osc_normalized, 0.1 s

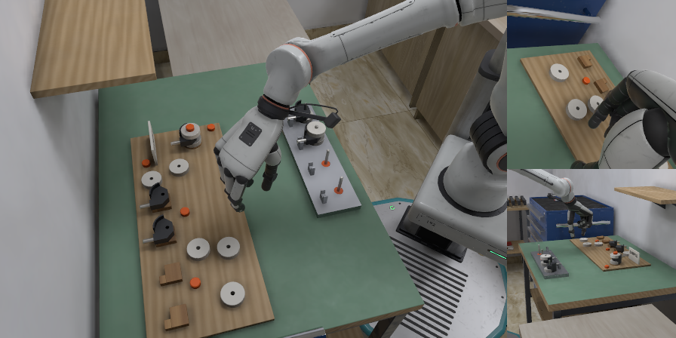R 445 -410 104, -2 1 -100, 98 -22 -2, 35, tips 21 28 176, 21 106 178, 9 62 105, -14 57 94, -30 56 85. Base. Camera 889 -112 827, -53 -36 -77, -55 84 -1

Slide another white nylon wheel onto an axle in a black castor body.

[0.133, -0.002, -0.020, -0.001, 0.000, 0.007, 0.49, 0.000, 0.000, 0.000, 0.000, 0.000, 0.000, 0.000, 0.000, 0.000, 0.000, 0.000, 0.000, 0.000, 0.000, 0.000, 0.000, 0.000, 0.000]
